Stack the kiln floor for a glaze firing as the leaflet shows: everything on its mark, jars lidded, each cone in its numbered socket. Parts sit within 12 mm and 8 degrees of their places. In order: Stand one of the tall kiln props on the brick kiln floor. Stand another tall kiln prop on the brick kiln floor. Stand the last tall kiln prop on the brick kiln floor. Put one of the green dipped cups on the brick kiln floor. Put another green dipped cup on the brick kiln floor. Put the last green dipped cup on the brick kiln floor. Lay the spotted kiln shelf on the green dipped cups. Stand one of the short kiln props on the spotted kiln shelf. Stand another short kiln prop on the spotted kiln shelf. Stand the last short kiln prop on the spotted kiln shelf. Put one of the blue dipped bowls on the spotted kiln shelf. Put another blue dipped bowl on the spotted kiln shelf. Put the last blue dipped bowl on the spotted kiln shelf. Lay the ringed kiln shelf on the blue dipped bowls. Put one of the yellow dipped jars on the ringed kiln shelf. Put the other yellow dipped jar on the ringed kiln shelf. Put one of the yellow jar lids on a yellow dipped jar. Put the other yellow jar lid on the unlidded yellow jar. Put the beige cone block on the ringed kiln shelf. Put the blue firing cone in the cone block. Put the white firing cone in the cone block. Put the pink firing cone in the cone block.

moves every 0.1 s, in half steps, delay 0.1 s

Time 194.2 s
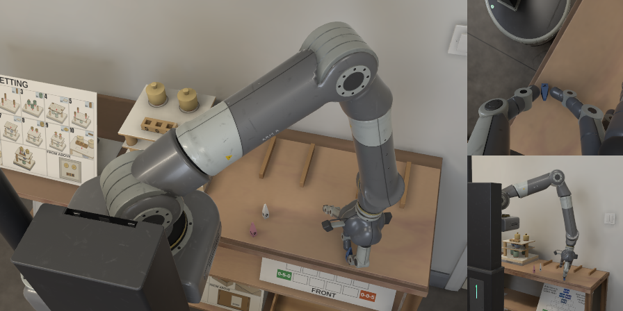C551 R554814418486599498484500599014t500480675i530625657m500518678r470621660e533652413

Rt500504500m500496500
Rm500496500
Rt500499500m500500501
Rt500502499i500498502m500495498r500503498
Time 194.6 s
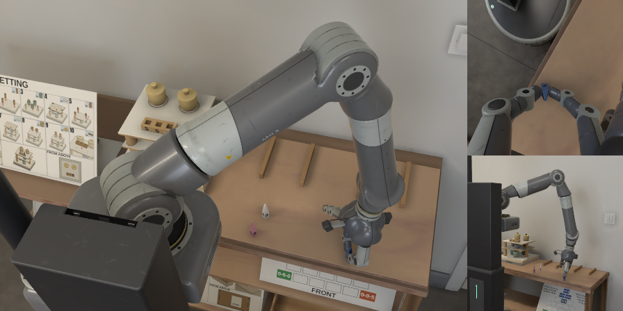C551 R554814418486599498484500599009t500483676i530625657m500515678r470621660e533652413

Rt500506497i500493506m500489495r500499501
R500498500t500509497m500486494r500494505
R500482500i500492506r500492506e491484505
R498464501500498500500i500492506r500491507e484468505
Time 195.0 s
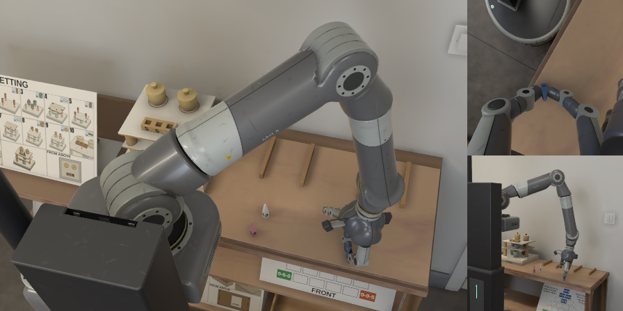C551 R554814418486599498484500599006t500483675i530619662m500513677r470619662e532650413

R487446510500496500500t500508497i500492506r500492506e474452505
R472436519500492500500i500492505r500492505e460440511
R453434534500486500500i500492505
R436438545500482500500i500492505r500497502
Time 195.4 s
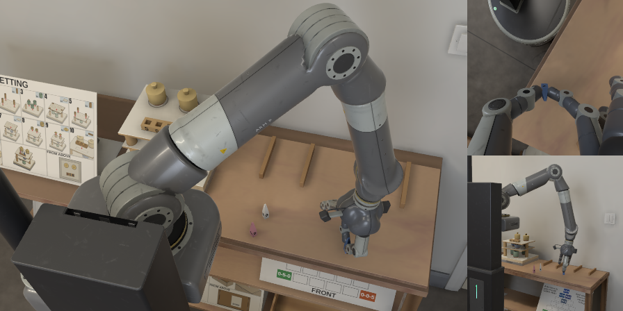C551 R549801421487599497479500598006t500484675i530609669m500513677r470608670e524638415

R425448553498480501500i500492505r500494503
R420458557498478501500i500492505
R417464559498478501500i500494503r500496502
R415468561500478503500r500496502
